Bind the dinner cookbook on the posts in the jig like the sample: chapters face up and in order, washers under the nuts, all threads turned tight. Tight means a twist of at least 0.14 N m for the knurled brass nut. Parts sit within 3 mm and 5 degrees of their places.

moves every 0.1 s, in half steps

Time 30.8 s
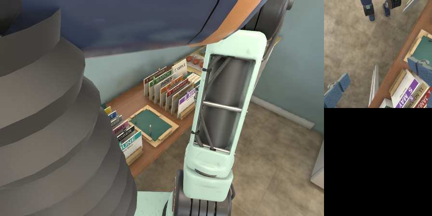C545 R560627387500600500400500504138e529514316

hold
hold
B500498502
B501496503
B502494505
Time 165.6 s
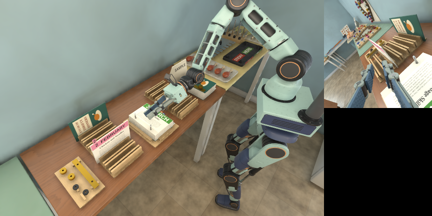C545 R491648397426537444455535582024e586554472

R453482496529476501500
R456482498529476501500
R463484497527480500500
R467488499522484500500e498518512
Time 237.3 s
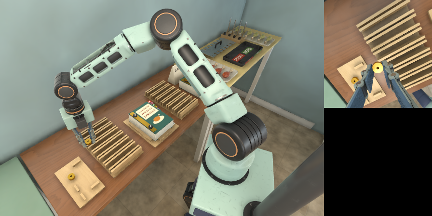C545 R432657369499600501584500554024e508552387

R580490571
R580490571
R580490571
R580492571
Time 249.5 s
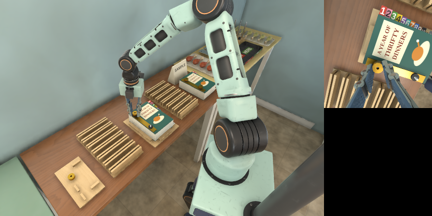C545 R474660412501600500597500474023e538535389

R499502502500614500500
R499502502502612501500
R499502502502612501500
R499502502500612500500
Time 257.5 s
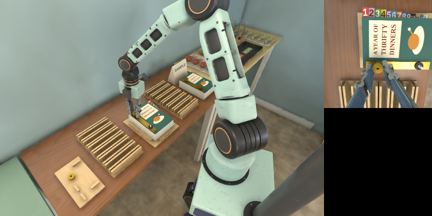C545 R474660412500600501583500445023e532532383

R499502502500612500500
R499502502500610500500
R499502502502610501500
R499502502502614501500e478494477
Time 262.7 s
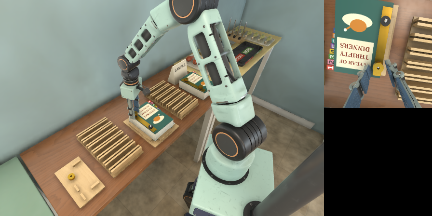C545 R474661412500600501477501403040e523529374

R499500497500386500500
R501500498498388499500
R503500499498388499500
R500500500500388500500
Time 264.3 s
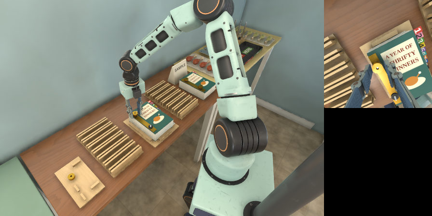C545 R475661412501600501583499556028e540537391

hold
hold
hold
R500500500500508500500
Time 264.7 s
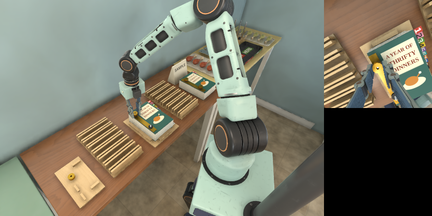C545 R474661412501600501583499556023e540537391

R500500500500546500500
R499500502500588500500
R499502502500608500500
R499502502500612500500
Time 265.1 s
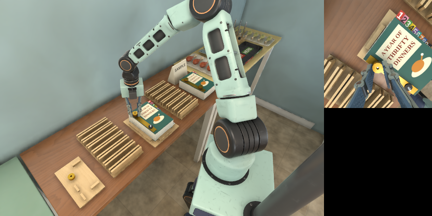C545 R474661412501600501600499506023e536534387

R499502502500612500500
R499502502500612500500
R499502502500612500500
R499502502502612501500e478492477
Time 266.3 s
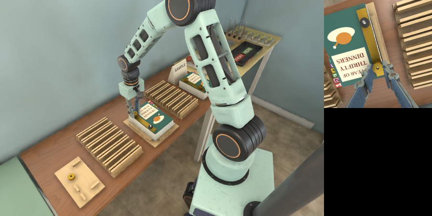C545 R474661412500600501423500436023e519529370

R502502501502610501500
R502502501500612500500
R502502501500610500500
R502502501501610498500
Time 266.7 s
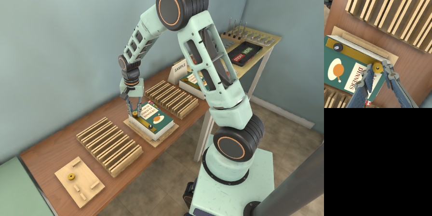C545 R474661412500600501401500514023e514529364

R502502501500610500500
R502502501502612501500e480504478
R500502500503610499500
R500502500500612500500
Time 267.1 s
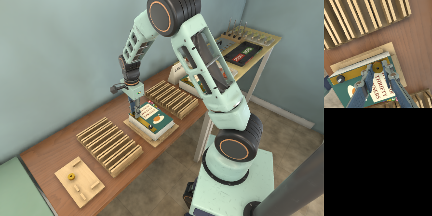C545 R474661412500600501443500582023e509530359

R500502500502610501500
R500502500503610499500
R500502500503612499500
R498502499503612499500
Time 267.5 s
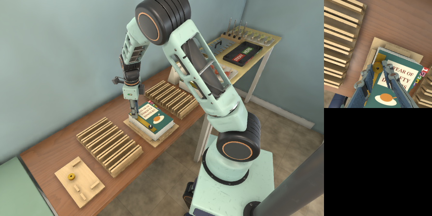C545 R474661412500600500523500597023e503532353

R498502499503610499500
R498502499502602501500
R499502502503566499500
R499502502503524499500
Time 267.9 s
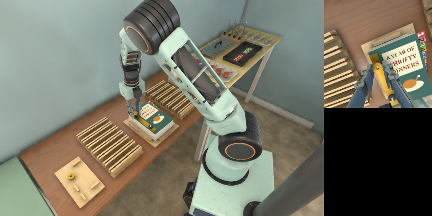C545 R474661411500600500579500561023e497535348

hold
hold
R499502502500510500500
R500502500500516500500
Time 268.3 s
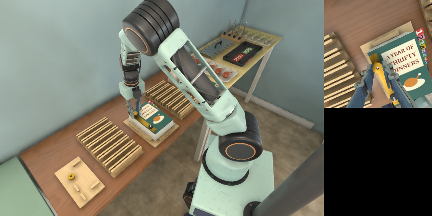C545 R474661411500600500582500558023e497535348

R500502500500512500500
hold
hold
R500502500500504500522
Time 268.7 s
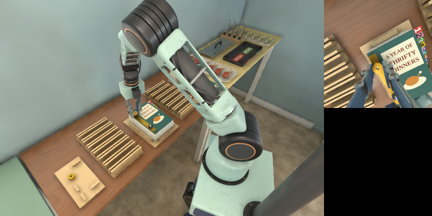C545 R474661411500600500584500555024e497535348

hold
hold
R500500500
hold
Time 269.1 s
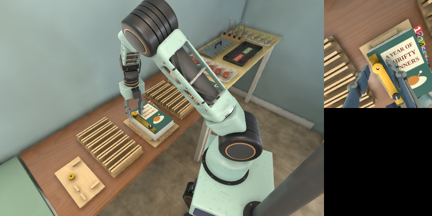C545 R474661412500600500585500553046e497535348

hold
R500500500501494498500
R500498500501458498500
R500498500500422500500
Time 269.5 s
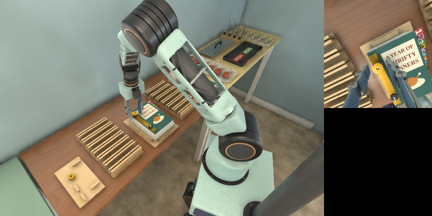C545 R474661411501600501577499564046e497535348

R502498501500404500500
R500496500498400499500
R498496499498400499500
R500496500500400500500
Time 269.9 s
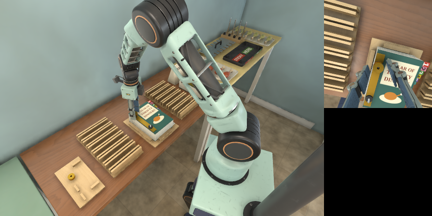C545 R474660412501600501514499599046e503532353

R500498500500402500500
R500496500498402499500
R500498500498400499500
R500498500498400499500
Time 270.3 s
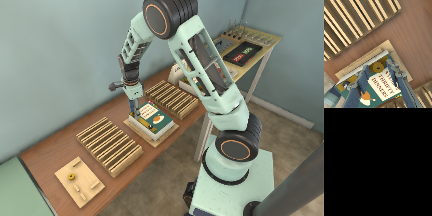C545 R474660412501600501444499583046e508530357

R500496500500400500500
R498496499500400500500
R501496498498400499500
R500496500498400499500
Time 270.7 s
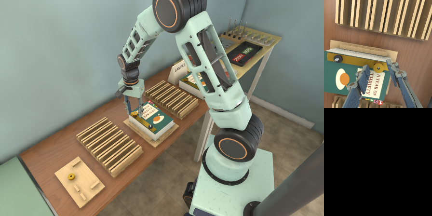C545 R474659411501600501402500521046e513528362

R500498500500402500500
R500498500500400500500
R500498500498402499500
R500492500498406499495
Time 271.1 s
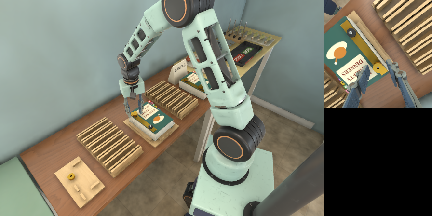C545 R474658412500600501413501450046e518527366

R500474500500440500500
R498454499500476500500
R493446492500482500500
R486450484500476500500
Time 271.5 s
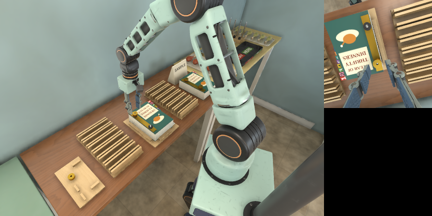C545 R474650411500600501433501425041e523524364

R477464475500468500500
R471480465498464499500
R465496459498464499500
R462504456500464500500
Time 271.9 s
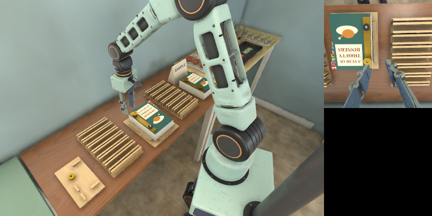C545 R468645404500600501454501411041e524522361

R461510453500462500500
R462514451500464500500
R459516449500462500500
R457516448500462500500
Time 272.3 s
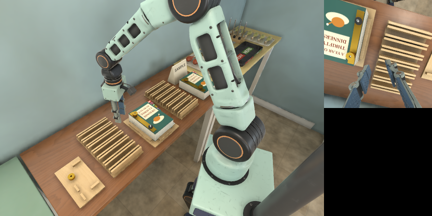C545 R459648393500600501481501402041e520524360

R457518448500464500500
R457520448497464501500
R457520448497464501500
R458520447500462500500
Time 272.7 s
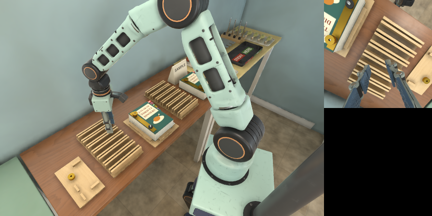C545 R450652382500600500509500400041e514527360

R457520448502464501500
R458522447499464502500
R457520448499462502500
R459520449500462500500
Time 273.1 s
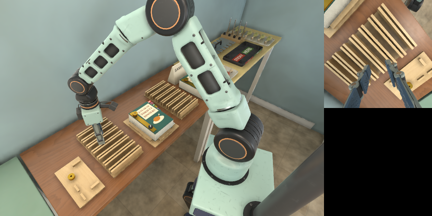C545 R440656371500600501536501407041e507531359

R458522447500462500500
R458522447500464500500e467526503
R457520448499464502500e468526501
R458520451499464502500
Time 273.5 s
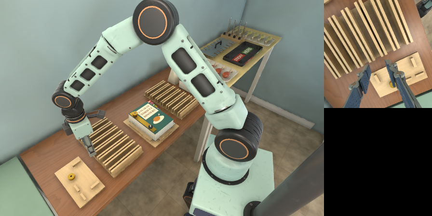C545 R431661360500600501561501421041e500536359

R460520450500464500500
R460520450500462500500
R459520452499462502500
R462518456499464502500
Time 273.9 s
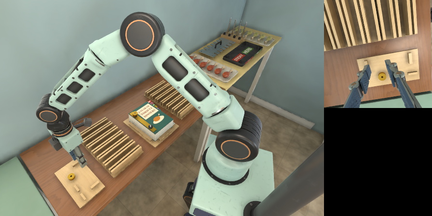C545 R422665349500600501581500441041e492543356

R466516458499464502500
R470516462500464500500
R477512470500470500500
R484508483500480500500
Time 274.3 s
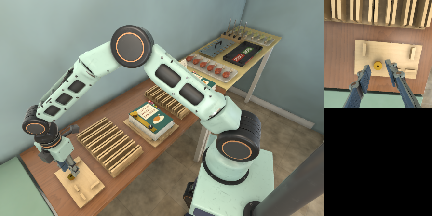C545 R416668341500600500593500463041e487549354

R491504491499490502500
R496502495499496502500
R499500497
hold
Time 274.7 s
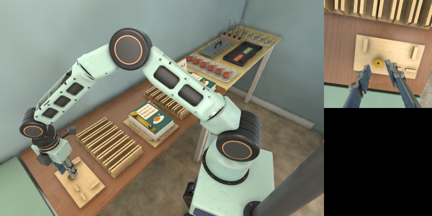C545 R415669339500600500595500468041e486550354

hold
R500508500
R500518500
R501528498
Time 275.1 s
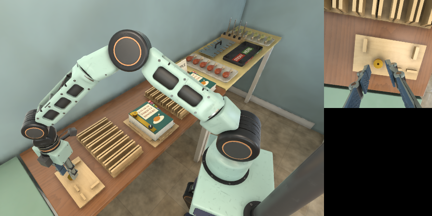C545 R414672339500600500595500468041e485551354

R501532498
R500530500
R500522500502500501500
R502512501
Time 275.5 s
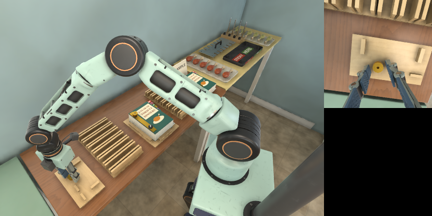C545 R415677339500600501595501468041e483554354

hold
hold
R500500500500500500460
hold
hold
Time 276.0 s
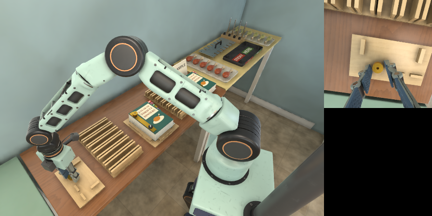C545 R415677339500600501595501468030e483554354

hold
hold
hold
hold
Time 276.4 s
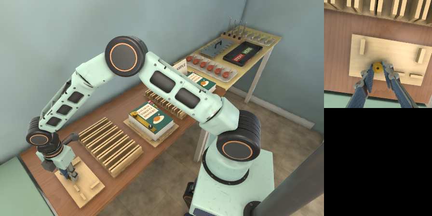C545 R415678339500600501595501468024e483554354

hold
R498474499
R502450501500498500500
R516438508500492500500
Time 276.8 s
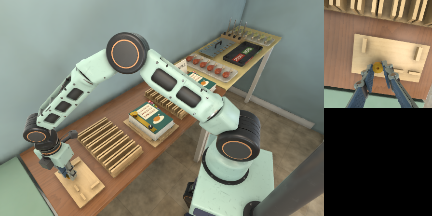C545 R415672339499600501595501468024e485551354

R532440521500486500500
R549446532498480499500
R563458539499474497500
R575468547501472498500
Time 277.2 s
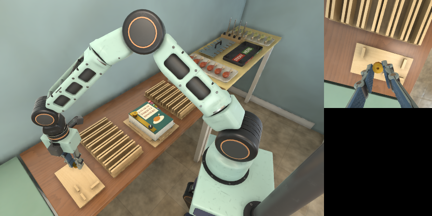C545 R425661345499600500598501482024e495541358

R582474551501474498500
R589478555499474497500
R588482557499474497500
R591486558499474497500
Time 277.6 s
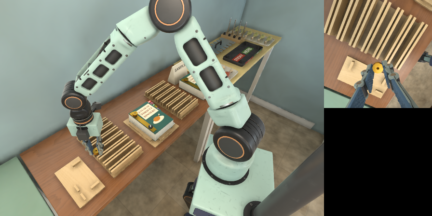C545 R443656357500600501600500502024e511531364

R592486557500474500500
R592488557500476500500
R591488558501476498500
R590488558499474497500
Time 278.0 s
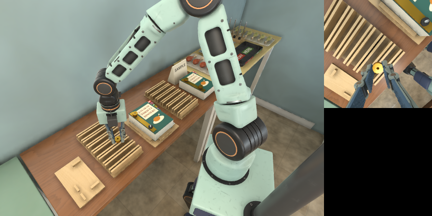C545 R463654370499600501598501521024e527523367

R591490558499474497500
R589494555501474498500e568484504
R585496553501474498500
R578498549501474498500
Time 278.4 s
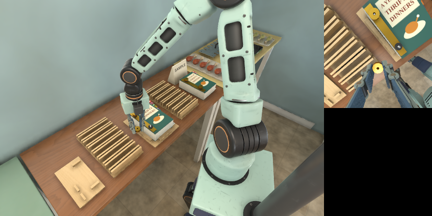C545 R483652382500600501592500540024e542519367

R567502544501474498500
R551508536501478498500
R537512524500486500500
R520510513
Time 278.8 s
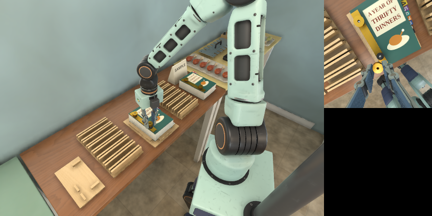C545 R494654389500600500585500553024e550519368

R510504507501498498500
hold
R500500500
hold
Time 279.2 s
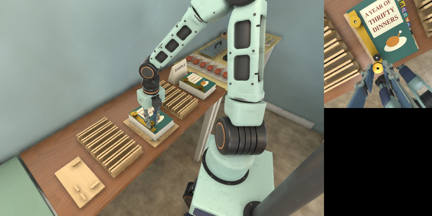C545 R496654390501600501584499554024e550519369

hold
R500500500
hold
R499502502
R494510512
R488518523502500501500
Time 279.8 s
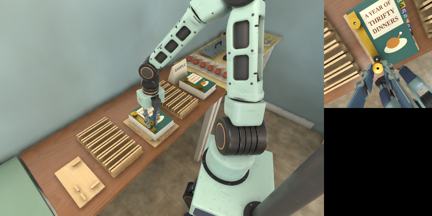C545 R495656392501600501584499554024e549520370

R491520518
R496516507
R498512499
R500512500
